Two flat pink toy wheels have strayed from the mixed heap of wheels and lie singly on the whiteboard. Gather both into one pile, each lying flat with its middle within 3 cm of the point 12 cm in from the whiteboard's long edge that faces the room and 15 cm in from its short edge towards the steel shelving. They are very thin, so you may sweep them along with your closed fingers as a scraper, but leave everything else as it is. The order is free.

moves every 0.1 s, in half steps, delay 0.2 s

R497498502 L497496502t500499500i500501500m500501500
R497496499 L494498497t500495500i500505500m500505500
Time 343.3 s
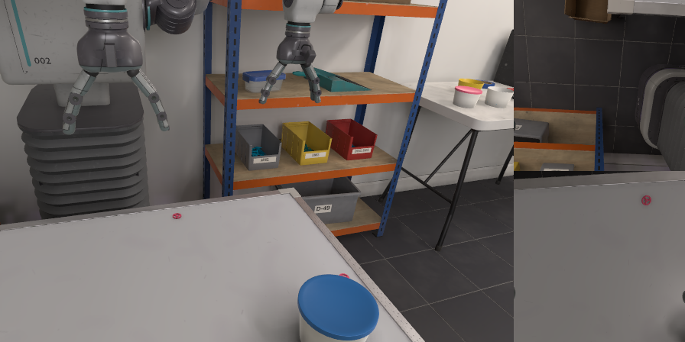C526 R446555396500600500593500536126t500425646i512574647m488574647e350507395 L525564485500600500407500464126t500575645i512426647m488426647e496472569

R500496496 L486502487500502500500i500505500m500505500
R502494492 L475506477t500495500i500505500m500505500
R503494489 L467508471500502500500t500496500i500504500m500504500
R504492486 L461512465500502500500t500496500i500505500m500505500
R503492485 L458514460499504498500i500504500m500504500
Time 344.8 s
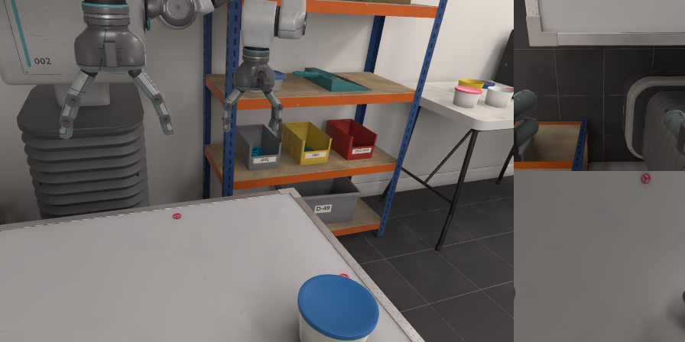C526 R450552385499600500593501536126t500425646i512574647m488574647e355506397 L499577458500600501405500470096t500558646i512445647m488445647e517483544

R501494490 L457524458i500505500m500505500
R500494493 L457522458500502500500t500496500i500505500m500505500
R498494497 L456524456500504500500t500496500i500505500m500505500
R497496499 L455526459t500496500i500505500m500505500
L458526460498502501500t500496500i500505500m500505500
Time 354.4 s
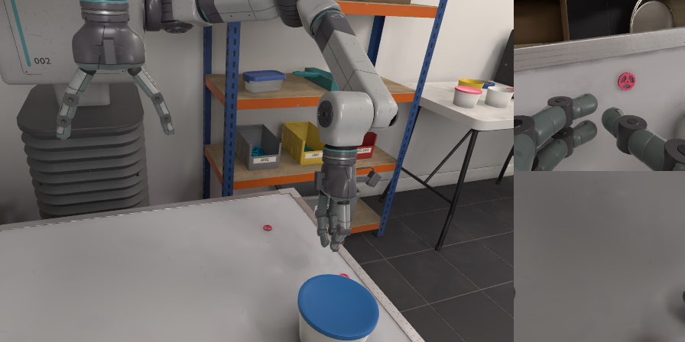C526 R451551382499600500593501536126t500425646i512574647m488574647e356506397 L543604390506597476524475406003t500510646i512490646m488491646e521505487

hold
L497496502
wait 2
L498496504
L496496505
hold
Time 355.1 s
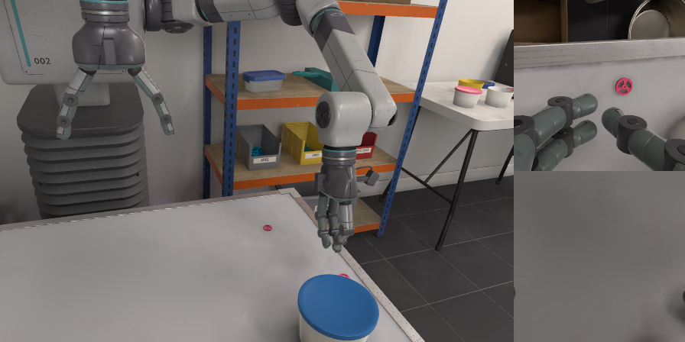C526 R451551382499600500593501536126t500425646i512574647m488574647e356506397 L543604389507597475526475407003t500511646i512490646m488491646e520504487

L497496502
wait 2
L502498492497496499500
L510500478495492499500
L517504462491486496500
L525508448488484495500
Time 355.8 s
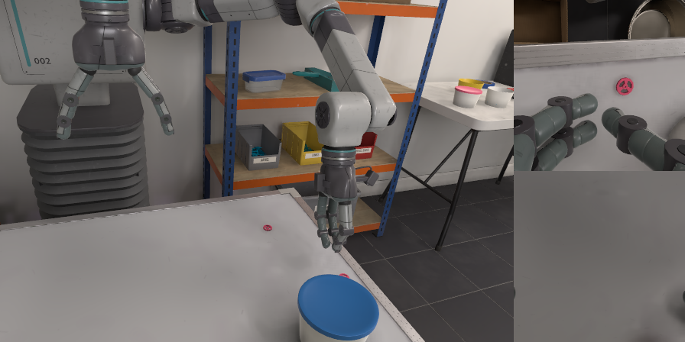C526 R451551382499600500593501536126t500425646i512574647m488574647e356506397 L544604388508596475528473408003t500510646i512490646m488491646e520505485

L525514444488484495500
L525518448488482495500
L516520460487482494500
R497496502 L508520479489484493500
L501516495493490495500
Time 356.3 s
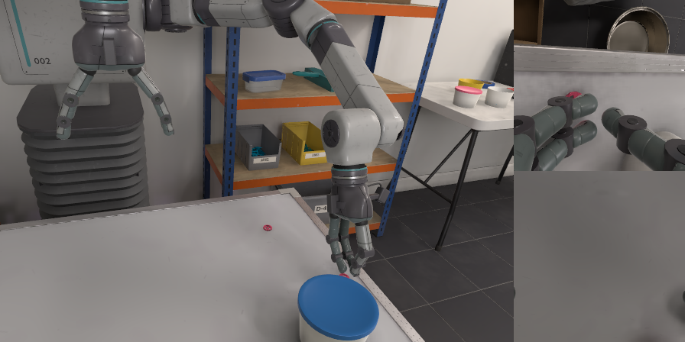C526 R451551382499600500593501536126t500425646i512574647m488574647e356506397 L551609375515593467540464415003t500510646i512490646m488491646e516512476

L498512504
L491506512
L484502523
L475496533503498501500
L468494540506494503500
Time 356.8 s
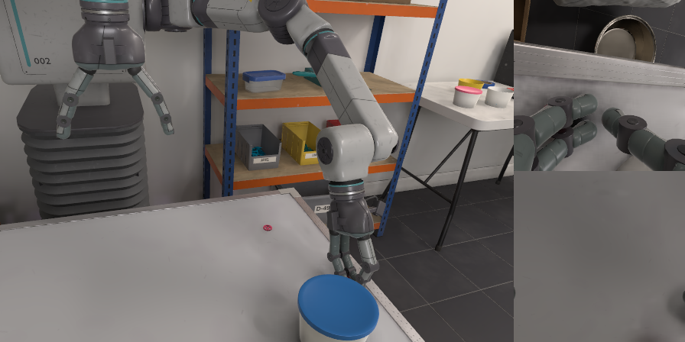C526 R451551382499600500593501536126t500425646i512574647m488574647e356506397 L551613374519591464544460420003t500510646i512490646m488491646e516512476

L460494539510492506500
L460496539513492506500
L459496540514494508500
L461496541513494506500
L460496542511492507500
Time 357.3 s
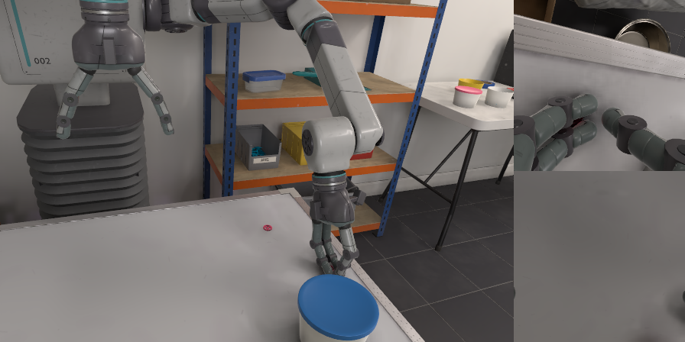C526 R451551382499600500593501536126t500425646i512574647m488574647e356506397 L542613385517595473550468419003t500510646i512491646m488491646e516504478

L459496540512492509500
L460496542512494509500
L460496539512494509500
L461496541512494509500
L461498541512494509500
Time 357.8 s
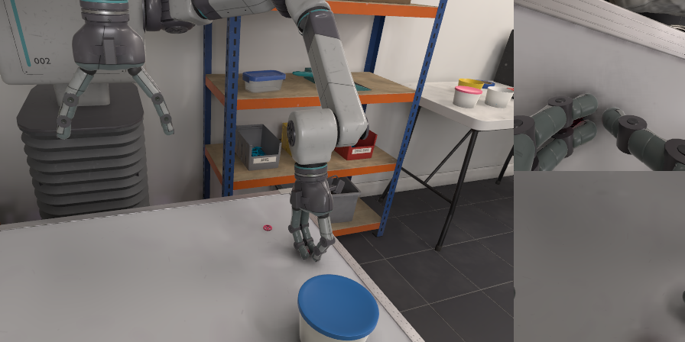C526 R451551382499600500593501536126t500425646i512574647m488574647e356506397 L532613396511598484557480420003t500510646i512491646m488491646e516498481

L461498541512494509500
L460496539512494509500
L466496536511494507500
L473496530507496505500
L482498520505498504500
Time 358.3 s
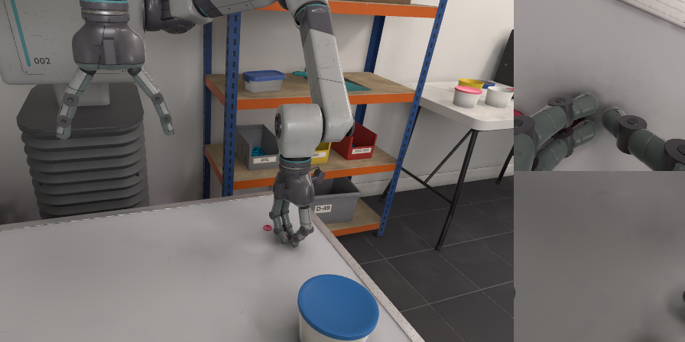C526 R451551382499600500593501536126t500425646i512574647m488574647e356506397 L523613405505600494561492422003t500510646i512491646m488491646e516495483

L490496511504498502500
L497496502
hold
hold
hold
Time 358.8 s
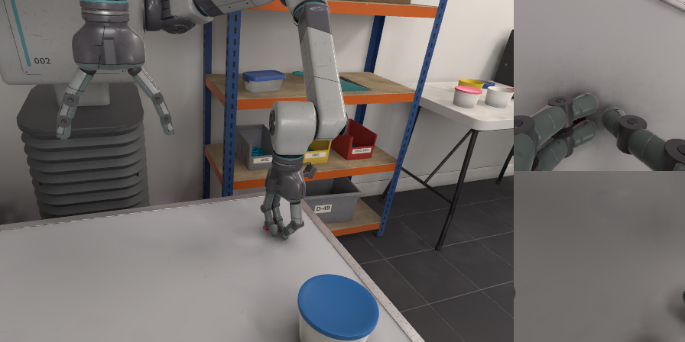C526 R451551382499600500593501536126t500425646i512574647m488574647e356506397 L521613408502600497563496423003t500510646i512491646m488491646e516494483

hold
hold
L497496499
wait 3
L502482499
L504464495t500503500i500497500m500497500
L505440493t500508500i500492500m500491500
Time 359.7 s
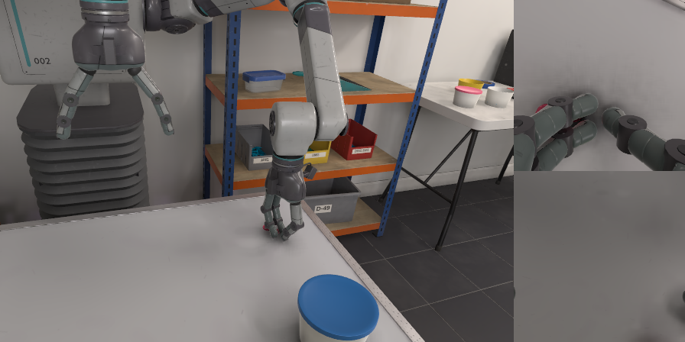C526 R451551382499600500593501536126t500425646i512574647m488574647e356506397 L520613408502600497563496423003t500510646i512491646m488491646e516494483

L503426494t500514500i500487500m500486500e504486519
L503408494t500517500i500483501m500483501e506484526
L503402498t500518499i500481500m500482500
L501396497t500518500i500481500m500481500
L498406501t500518500i500481500m500481500
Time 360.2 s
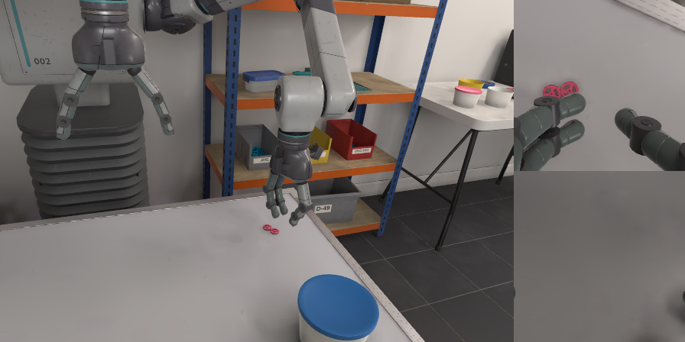C526 R451551382499600500593501536126t500425646i512574647m488574647e356506397 L522596406502600497563496423034t500526646i512476647m488476647e517488490

L498420501t500518500i500481500m500481500
L498436501t500518500i500481500m500481500
L498462501t500518500i500482500m500482500
Lt500517500i500482500m500482500
Lt500518499i500487500m500482499
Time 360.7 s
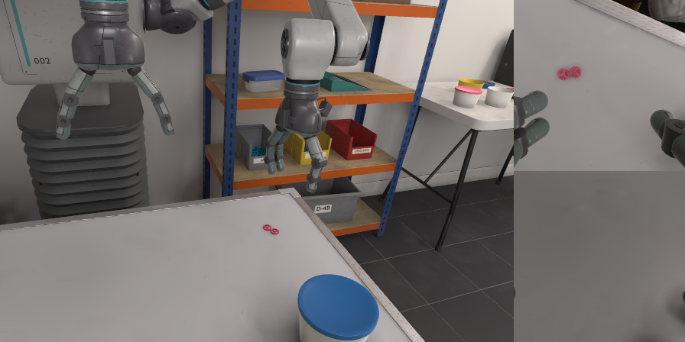C526 R451551382499600500593501536126t500425646i512574647m488574647e356506397 L522576405502600497563496423090t500554646i512447647m488447647e515481495

Lt500512499i500488499
L497496502t500506500
Lt500502500
hold
hold
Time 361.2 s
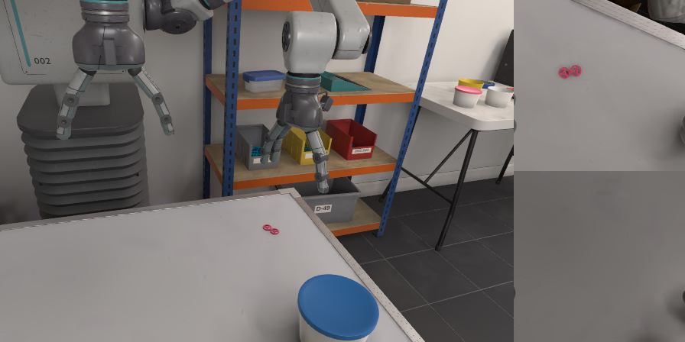C526 R451551382499600500593501536126t500425646i512574647m488574647e356506397 L522576405502600497563496423126t500574645i512427646m488426646e515481495

hold
hold
hold
hold
hold
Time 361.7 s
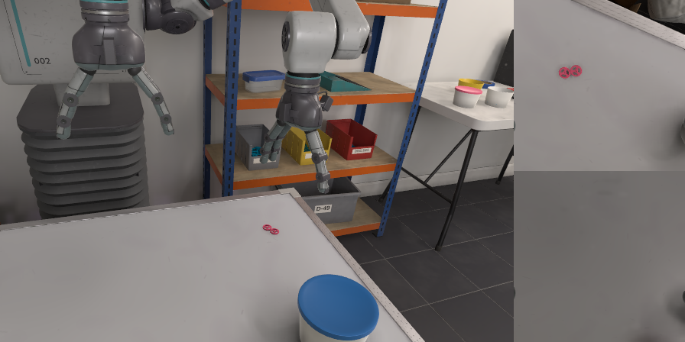C526 R451551382499600500593501536126t500425646i512574647m488574647e356506397 L522576405502600497563496423126t500575645i512426646m488426646e515481495

hold
hold
hold
hold
hold
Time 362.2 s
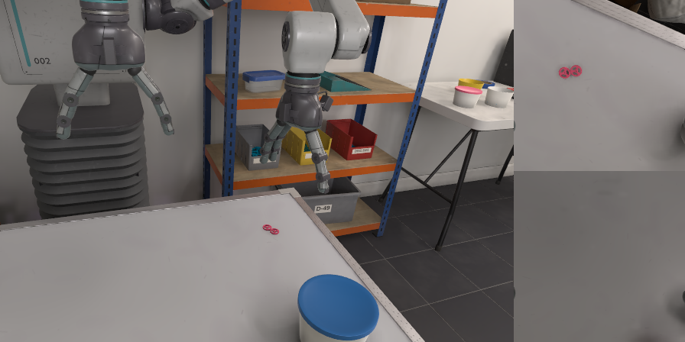C526 R451551382499600500593501536126t500425646i512574647m488574647e356506397 L522576405502600497563496423126t500575645i512426646m488426646e515481495

done
